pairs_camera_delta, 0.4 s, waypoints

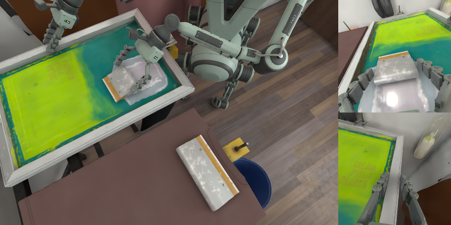R -464 -269 701, -67 59 46, -49 -81 32, 33. L -161 -125 644, -70 62 35, -54 -78 31, 116. Camera 1332, 0 -37 -93

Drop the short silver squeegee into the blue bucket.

R: position x=+1 y=+1 z=+5 rotation rx=+0.1 ry=+0.1 rz=-0.1 grip=-33 | L: position x=-7 y=+11 z=+11 rotation rx=+0.0 ry=-0.1 rz=+0.0
